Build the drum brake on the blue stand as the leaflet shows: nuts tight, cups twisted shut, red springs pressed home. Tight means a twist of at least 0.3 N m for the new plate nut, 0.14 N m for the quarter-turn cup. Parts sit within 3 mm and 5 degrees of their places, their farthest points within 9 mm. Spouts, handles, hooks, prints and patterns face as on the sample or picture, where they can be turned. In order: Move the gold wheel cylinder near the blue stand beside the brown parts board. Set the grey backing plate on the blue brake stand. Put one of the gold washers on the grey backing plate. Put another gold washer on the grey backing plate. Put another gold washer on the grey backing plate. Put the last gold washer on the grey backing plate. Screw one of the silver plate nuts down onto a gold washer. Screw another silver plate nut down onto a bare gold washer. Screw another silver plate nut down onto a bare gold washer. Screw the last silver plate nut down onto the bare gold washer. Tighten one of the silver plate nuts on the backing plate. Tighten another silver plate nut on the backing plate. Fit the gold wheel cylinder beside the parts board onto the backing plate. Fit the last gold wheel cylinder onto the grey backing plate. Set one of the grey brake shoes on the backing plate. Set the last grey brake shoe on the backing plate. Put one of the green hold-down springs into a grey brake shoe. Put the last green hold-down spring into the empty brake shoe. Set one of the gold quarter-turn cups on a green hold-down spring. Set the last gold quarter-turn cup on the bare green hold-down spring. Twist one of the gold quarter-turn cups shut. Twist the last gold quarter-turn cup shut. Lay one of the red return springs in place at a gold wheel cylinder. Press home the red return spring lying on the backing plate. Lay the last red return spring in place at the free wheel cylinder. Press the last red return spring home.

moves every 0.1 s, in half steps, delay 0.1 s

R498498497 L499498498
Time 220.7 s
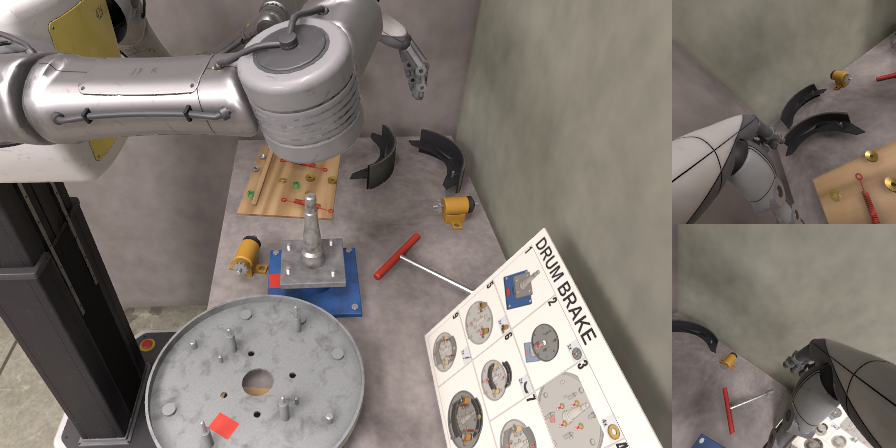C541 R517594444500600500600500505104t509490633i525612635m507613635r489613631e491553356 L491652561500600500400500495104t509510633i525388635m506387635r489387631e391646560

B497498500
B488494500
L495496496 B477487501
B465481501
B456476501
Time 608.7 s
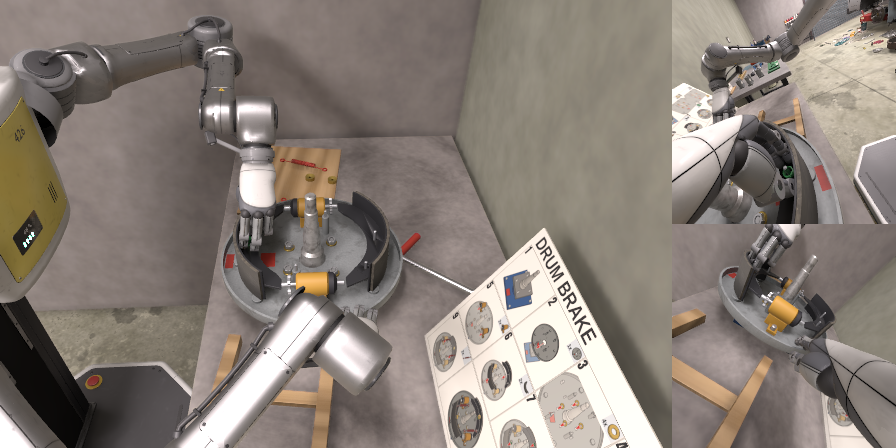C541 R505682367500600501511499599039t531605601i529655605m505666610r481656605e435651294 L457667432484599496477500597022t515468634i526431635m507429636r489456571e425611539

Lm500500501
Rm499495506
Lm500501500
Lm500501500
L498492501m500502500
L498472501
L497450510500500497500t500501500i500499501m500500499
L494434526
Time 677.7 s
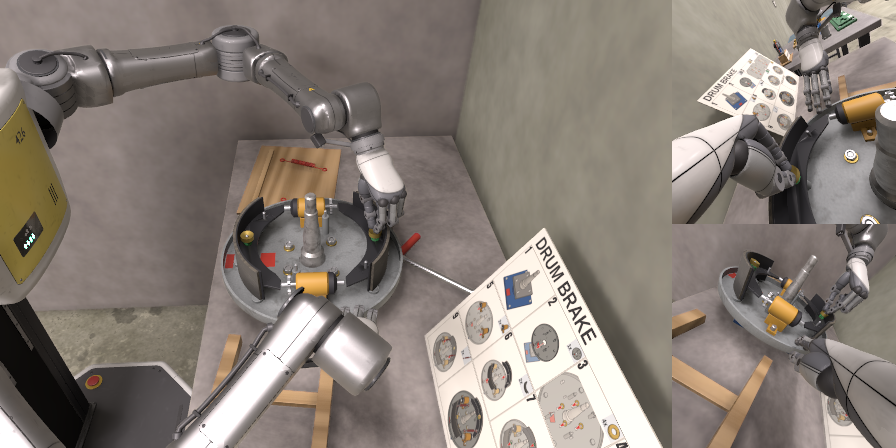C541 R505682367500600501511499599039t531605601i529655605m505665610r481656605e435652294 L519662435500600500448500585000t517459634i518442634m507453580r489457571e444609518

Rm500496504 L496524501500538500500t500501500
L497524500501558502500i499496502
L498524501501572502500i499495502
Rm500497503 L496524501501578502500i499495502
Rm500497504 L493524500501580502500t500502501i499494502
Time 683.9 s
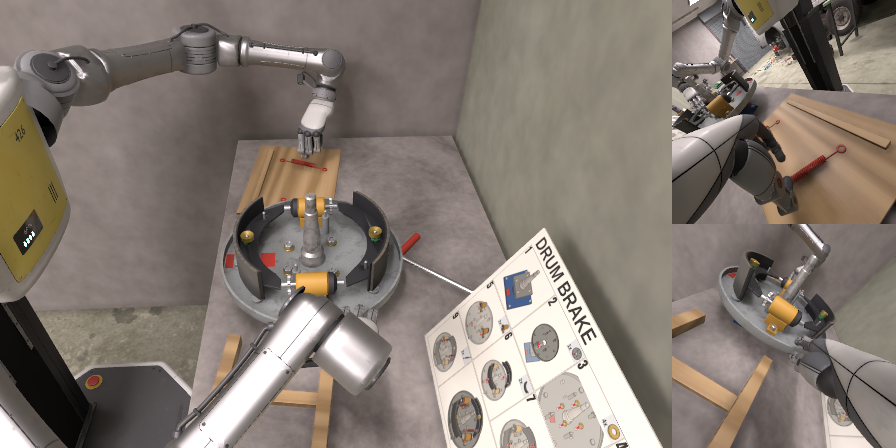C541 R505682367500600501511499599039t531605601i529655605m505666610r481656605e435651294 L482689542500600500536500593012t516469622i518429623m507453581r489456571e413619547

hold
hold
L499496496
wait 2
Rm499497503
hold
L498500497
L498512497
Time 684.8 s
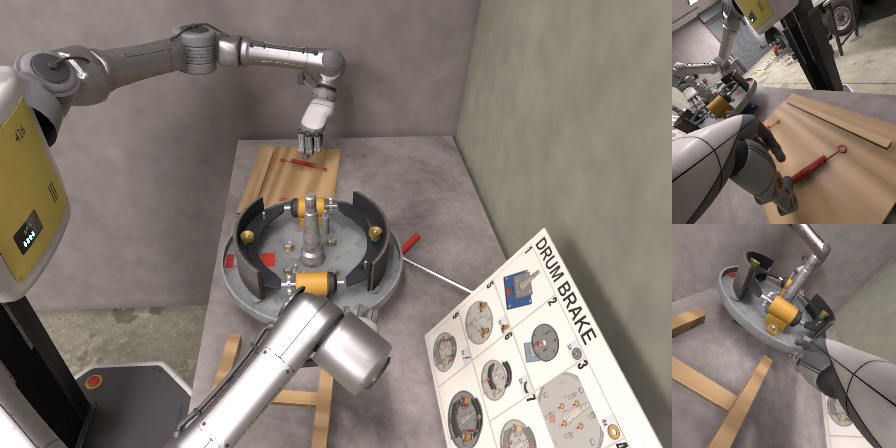C541 R505682367500600501511499599039t531605601i529655605m505666610r481656605e435651294 L482689542500600500536500593012t516469622i518429623m507453581r489456571e413619547

L497528500502498499500
L497534500
L499534498500498500500
L499530498
L499524498
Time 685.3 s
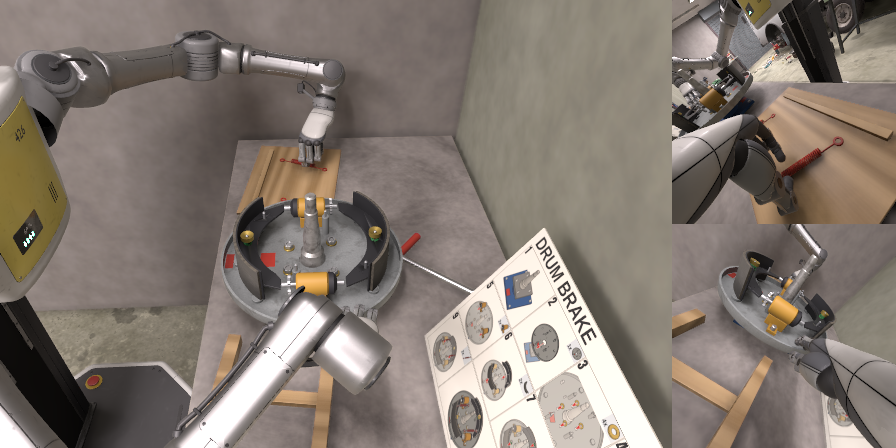C541 R505682367500600501511499599039t531605601i529655605m505666610r481656605e435651294 L482698542500600500535500594012t516469622i518429623m507453581r489456571e414623545

L498514497
Le508498494
Li499500501
Lt500498500i499500501
Rm500497504 Lt501495500i500504501
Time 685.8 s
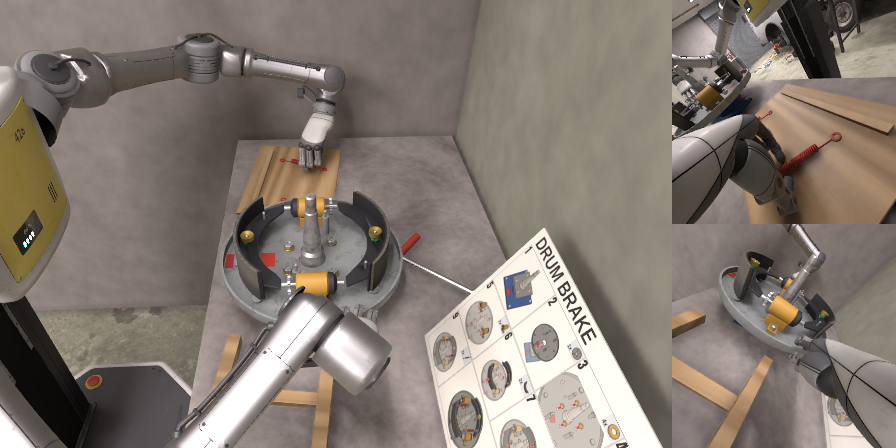C541 R505682367500600501511499599039t531605601i529655605m504666610r481656605e435651294 L482699542500600500535500594011t516469622i518430623m507453581r489456571e415623545

hold
Lt501495500i501504500
Lt501495500i501505500
Rm500497503 Lt501495500
Lt501495500i500504500
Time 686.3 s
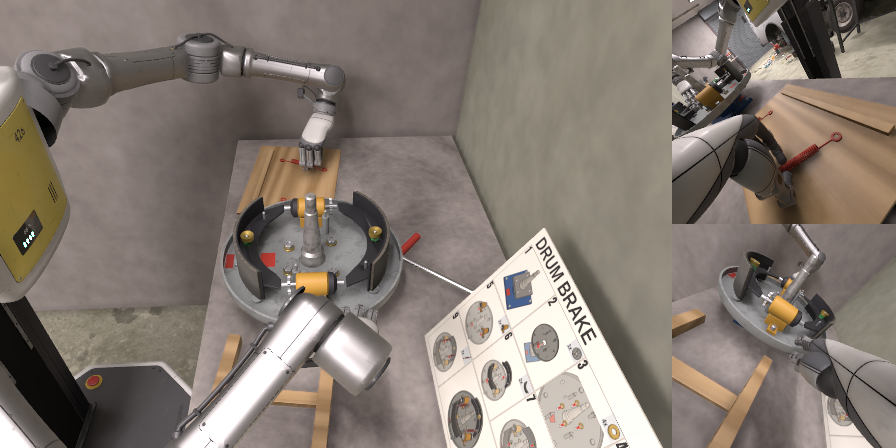C541 R505682367500600501511499599039t531605601i529655605m505666610r481656605e435651294 L482699541500600500535500594001t518461623i519435624m507453581r489456571e415623545

Lt501491496i501508496m500500498r500500499
Lt502481491i503518490m500500496r500500497
Rm500497504 Lt503474486i506525484
Lt502475487i505524485m500500497r500500497
Lt502474488m500500497r500500497
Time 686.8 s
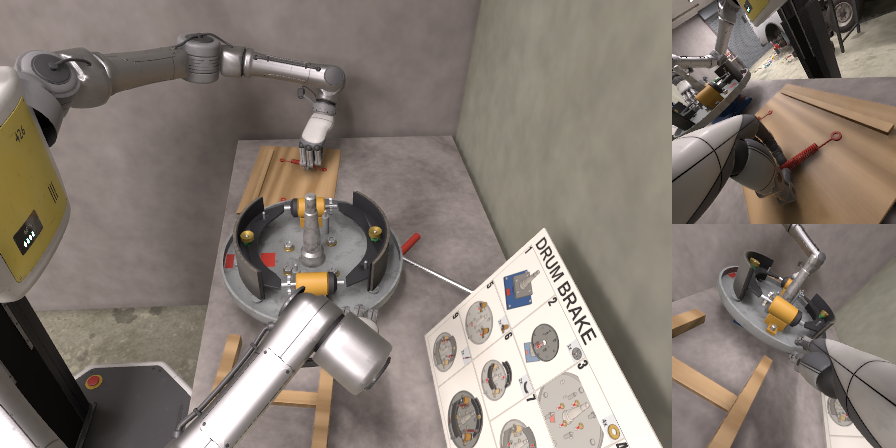C541 R505682367500600501511499599039t531605601i529655605m505666610r481656605e435651294 L482699541500600500535500594000t518459621i519438622m507453577r489456568e415623545

Rm500498502 Lt503474488m500500497r500500497
Lt503474488m500500497r500500497
Lt503475487m500500497r500499497
Rm499496503 L497496500t503475487m500500497r500499497
L499478498t503475487m500500497r500499497
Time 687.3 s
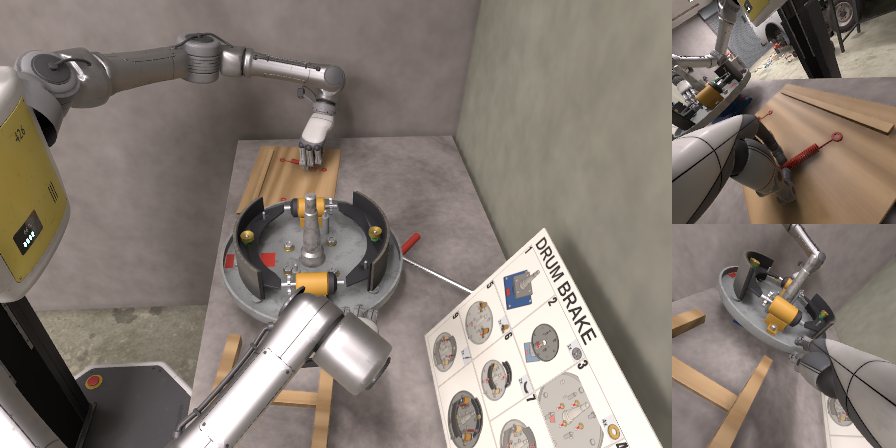C541 R505682367500600501511499599039t531605601i529655605m505666609r481656605e435651294 L482699542500600500535500594000t518459621i519437622m507453572r489456563e415623545

Rm499496504 L498456494t503475487m500500497
Rm499495505 L501428482502498499500t503475487m500499497r500499498
L503412466500496500500t503475487
L509410437500494500500t503475487r500498499
Rm500496505 L514418411500492500500t503475487e496464505
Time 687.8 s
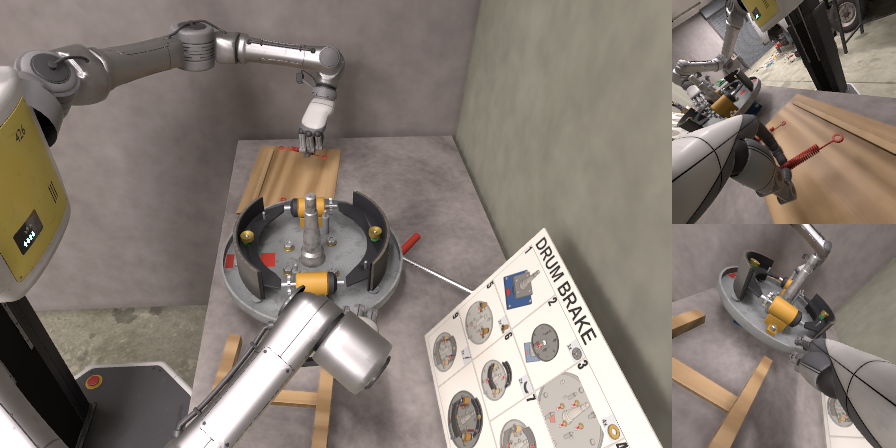C541 R505682367500600501511499599039t531605601i529655605m504665610r481656605e435651294 L483683535500600501532499595000t518459621i519437622m507452568r489454560e411615548

L516424392497490500500t503475487e507468500
L517430387497490500500t503475487e515472494
Rm500496505 L517434384498490501500t503475487
L517436384498490501500t503475487
Rm500497504 L519436383497490500500t503475487
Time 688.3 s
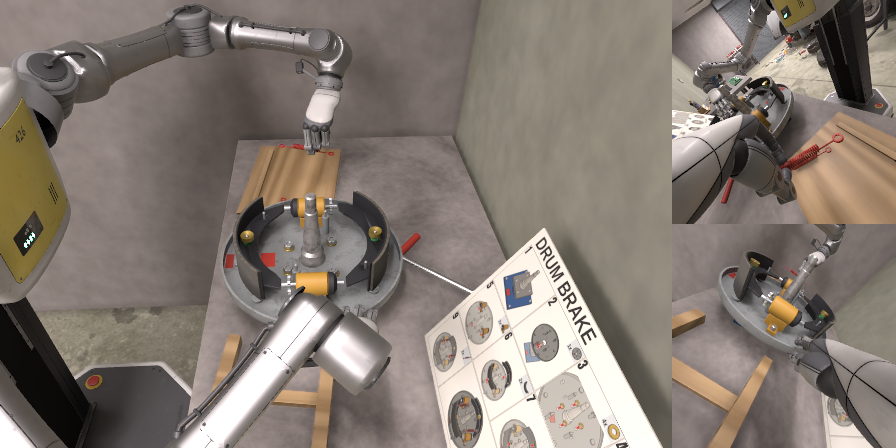C541 R505682367500600501511499599039t531605601i529655605m505665610r481656605e435651294 L488665507500600501524499597000t518459621i519437622m507452568r489453560e414608548

L519438383499488498500t503475487
Rm499497504 L517440381499488498500t503475487e540482473
Rm499497503 L517444381497488500500t503475487e546480469
Rm499498502 L517446381497490500500t503475487
Rm499498502 L518448378498490501500t502475487
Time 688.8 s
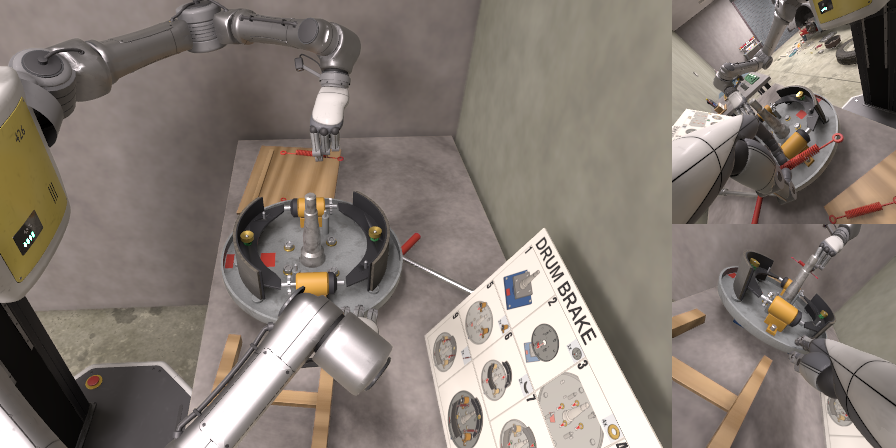C541 R505682367500600501511499599039t531605601i529655605m505666610r481656605e435651294 L493650477500600500514500599000t518459621i519437622m507452568r489453560e423603541

Rm499497504 L518450378500488500500t502475487
Rm499496504 L517452377499488498500t502475487
Rm499498503 L517454377499488498500t502475487e554480441
Rm499497503 L518458375499488498500t502475487e558476433
L518466375499488498500t502475487
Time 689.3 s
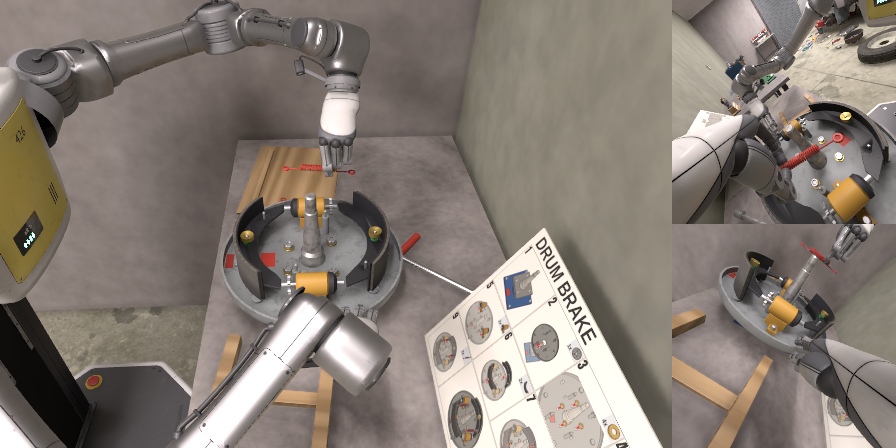C541 R505682367500600501511499599039t531605601i529655605m505666610r481656605e435651294 L499638442499600501503499600000t518459621i519437622m507452568r489453560e438598526

Rm500495504 L519478377499490498500t502475487
Rm500497503 L518506388499490498500t502475487
Rm500496504 L517528404499490498500t502475487
Rm500495505 L510554429499492498500t502475487e526528451
Rm500495505 L505572452t502475487e516536468
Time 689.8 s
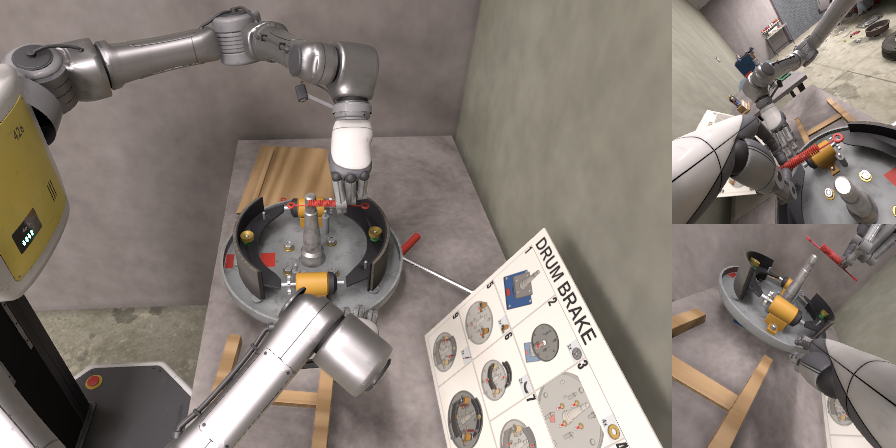C541 R505683367500600501511499599039t531605601i529655605m505666609r481656605e435651294 L503644417499600501495499600000t518459621i519437622m507452568r489453560e449599510

L503582473499498498500t502475487e508546484
Rm500496505 L502580489t502475487e505546489
Rm499497504 L498574497t502475487e501546494
L500550500t502475487e497532500
L498526501499500498500t502475487e500516497
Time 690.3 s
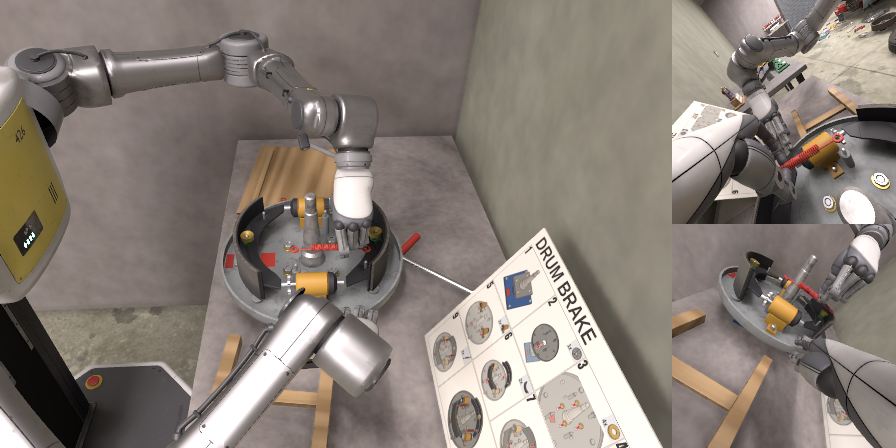C541 R505682367500600501511499599039t531605601i529655605m504665610r481656605e434651294 L504660414499600501495499600000t518459621i519437622m507452568r489453560e450609507

Lt502475487
Lt502475487
Rm500496504 L497500502t502475487
Lt502475487
Lt502475487
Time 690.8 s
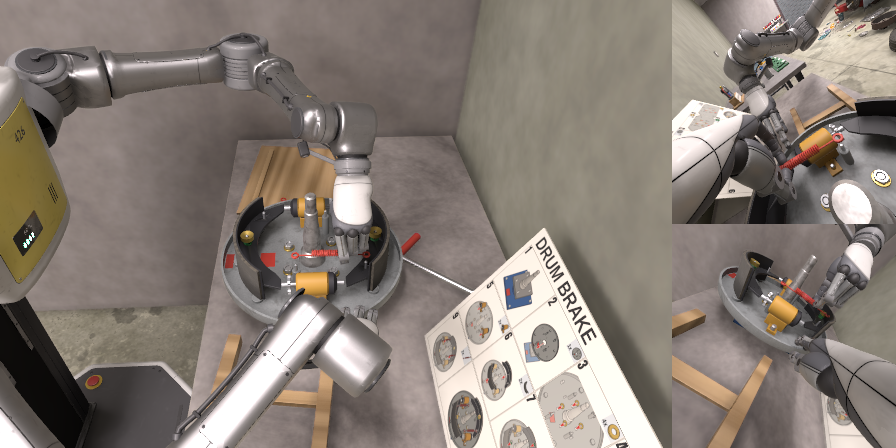C541 R505682367500600501511499599039t531605601i529655605m504665610r481656605e434651294 L504661414500600500495500600000t518459621i519437622m507452568r489453560e450609507

Lt502475487
Rm500496505 Lt502475487
Lt502475487
Rm500497504 Lt502475487
L498498504t502475487
Lt502475487
Rm501497503 Lt502475487
Lt502475487
Lt502475487
Lt502475487
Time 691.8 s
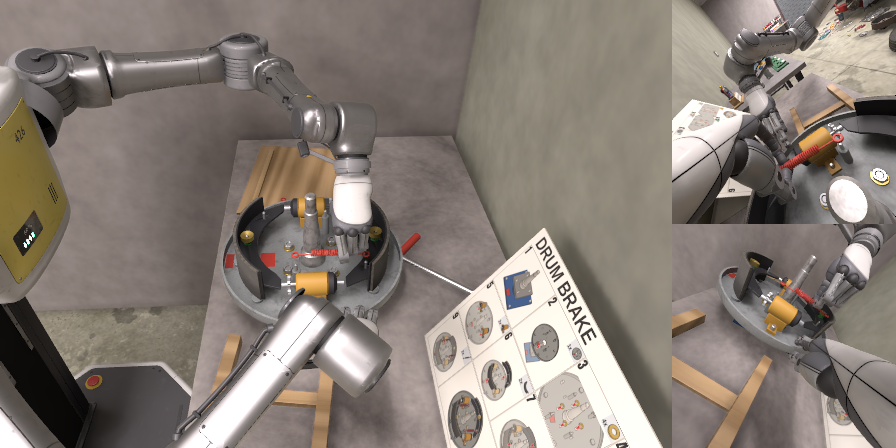C541 R505682367500600501511499599039t531605601i529655605m505665610r481656605e434651294 L504661415500600500495500600000t518459621i519437622m507452568r489453560e450609508

L498506504500496500500t502475487
Rm500497503 L499516506500492500500t502475487
L499524506500490500500t502475487
L498522504t502475487
L497520502500496500500t502475487
L497518502t502475487
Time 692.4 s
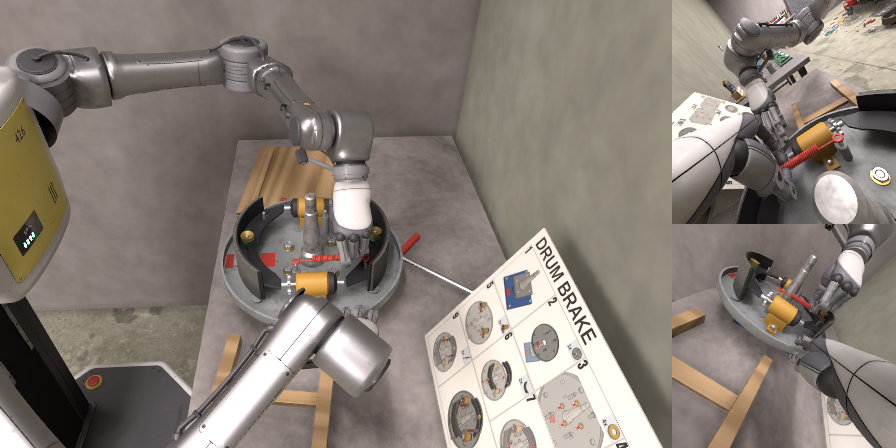C541 R505682367500600501511499599039t531605601i529655605m505665610r481656605e434651294 L504667415500600500489500599000t518459621i519437622m507452568r489453560e449612509

L498516501t502475487
L498516501t502475487
L498514501t502475487
Lt502475487
Lt502475487
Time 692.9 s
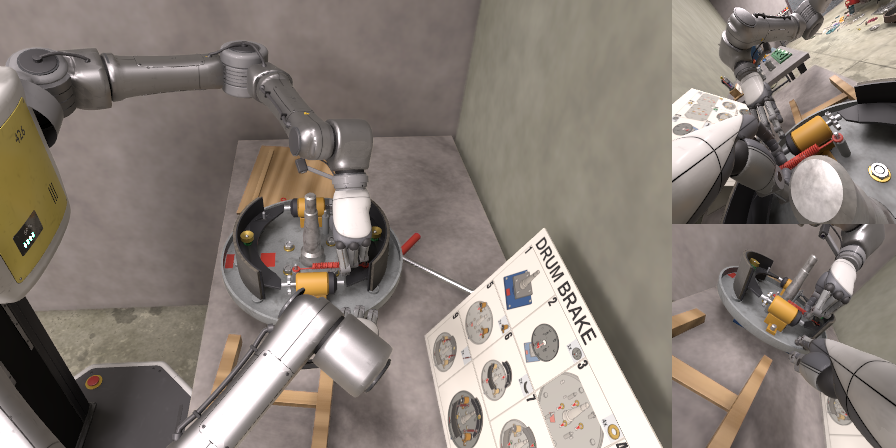C541 R505682367500600501511499599039t531605601i529655605m505665610r481656605e434651294 L504670415500600500488500599000t518459621i519437622m507452568r489453560e449614509

Lt502475487
Lt502475487
Lt501487495i502513494
Lt500501500i500501500
L498498501i500499500
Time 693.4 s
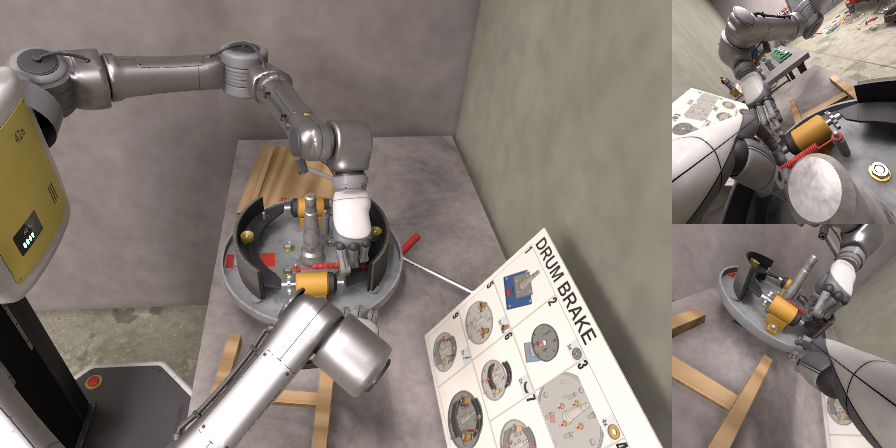C541 R505682367500600501511499599039t531605601i529655605m505665610r481656605e434651294 L504670415500600500488500599000t518459622i519437623m507452568r489453560e449614509

hold
Lt500500499i500500499
Lt500501500
Lt500504500i500497500
Li500496500
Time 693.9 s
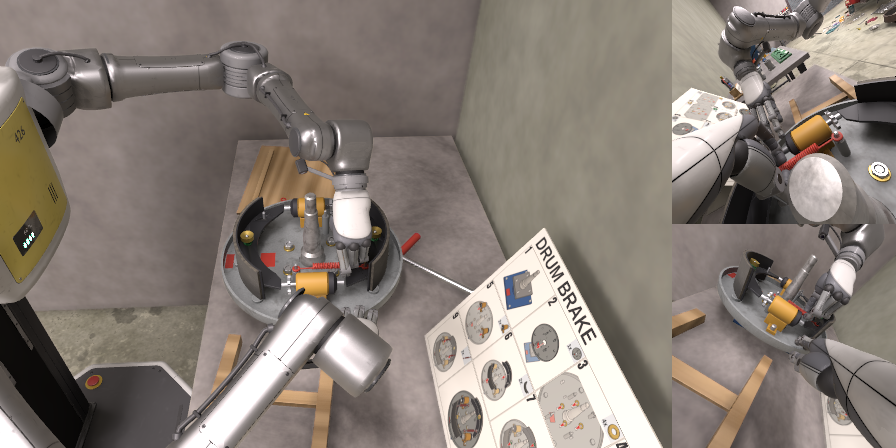C541 R505682367500600501511499599039t531605601i529655605m505665610r481656605e434651294 L504670415500600500488500599002t518462621i519435622m507452568r489453560e449614509

Rm500498504
Lt499503500m500501505r500502504
Li499500501m500501506r500503507
Rm500499502 Lm500500506r500503507
Rm500498503 Lt499502501m499500507r500501506
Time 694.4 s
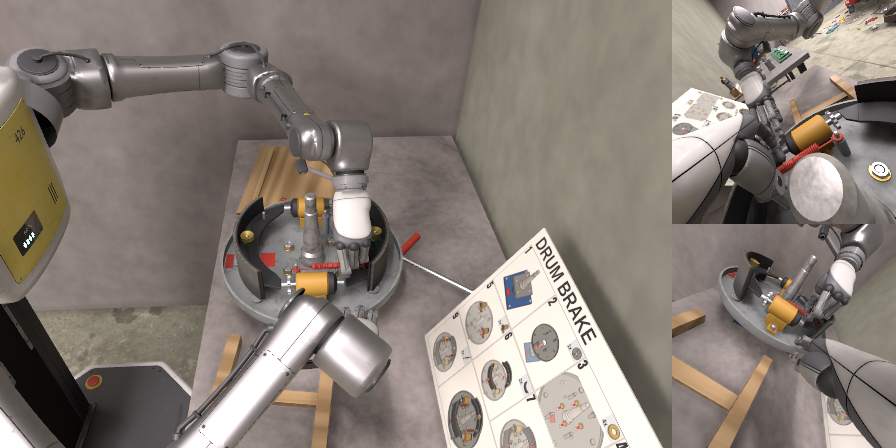C541 R505682367500600501511499599039t531605601i529655605m505666610r481656605e434651294 L504670415500600500488500599008t517466621i518431623m507453573r489456565e449614509

L497496502t500501501m499500506r500500504
L497490502m500501504r500500503
Rm500498502 L498482501m500500502
L493478500502504499500t500497500i500503500
L483480497507508500500t501495500i501505500
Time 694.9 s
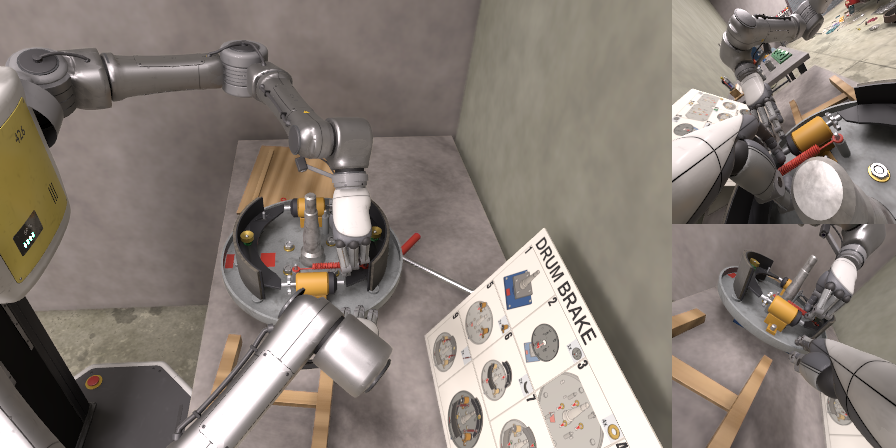C541 R505682367500600501511499599040t531605601i529655605m505666610r481656605e434651294 L504668415500600500489500599009t517467622i518431623m507453579r489456571e449613509

L482484499510508500500t501495500
Lt501495500i501505500
L494498502t500499500i500502500
L497504502t501492497i501508497m500500499r500500499
L498508501t500498500i499501500m500500501r500500501
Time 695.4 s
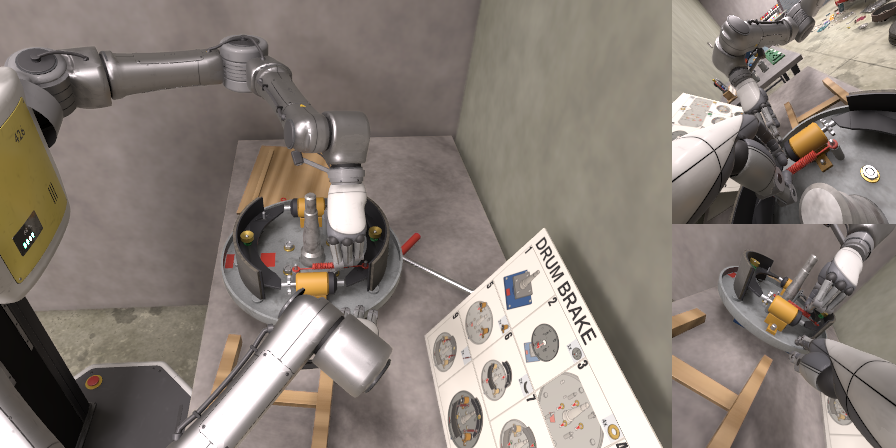C541 R505683367500600501511499599040t531605601i529655605m505666609r481656605e434651294 L501666415500600505493495600000t518461622i519437624m507453580r489456571e449611508

L498514501t500496499i500503499m500500501r499500500
L497520500t501490497i502509496m500500498r500500498
Rm499498502 L497524502t500499500i500501500m500499500r501500500
L496528505t500496499i500505499m500500498r500500498
Rm500497502 L496532505t501492497i501508497m500500497r500500497
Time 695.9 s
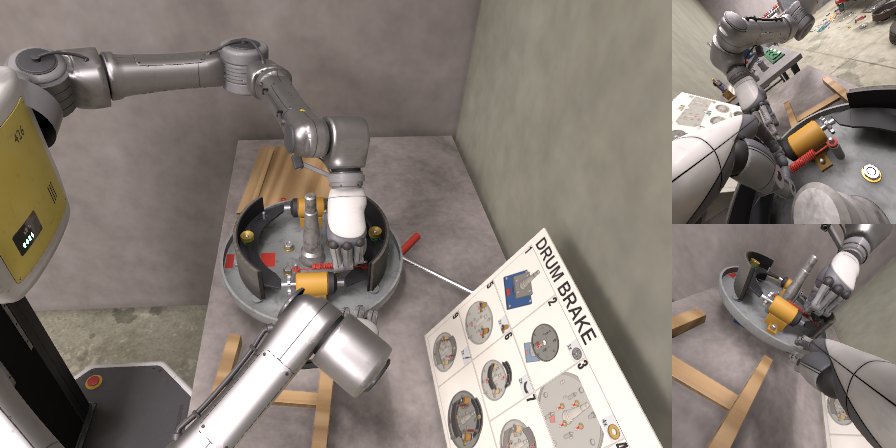C541 R505682366500600501511499599040t531605601i529655605m504666609r481656605e435651294 L502668415500600505493495600000t519456620i520441621m507453579r490456570e450612507

Rm501497503 L496532505t501488496i502511496
Lt502482494i503516493m500500497r500500497
Rm501496504 Lt502476490i504520489m500500497r500500497
Rm501496504 Lt502475489i504521488m500500497r500500497
Rm501496504 Lt502477491i503517491m500500497r500499497
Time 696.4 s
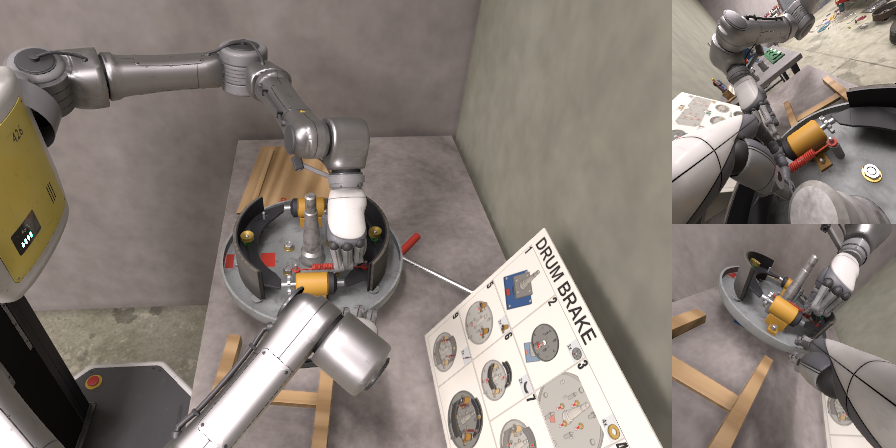C541 R505682367500600501511499599039t531605601i529655605m504665610r481656605e435651294 L502669415500600504493496600000t519456619i521445618m507453574r489456565e450613507

Rm501498503 L496522505t502478492i503516492m500500497r500499497
L496512505t502478492m500500497
Rm501497504 L495500504t502481493i503514493m500500499e502492499
L495486504t500492497i501505498m500500502r500501504
L496470505500502500500t499505501i499494502m500500505r500501508
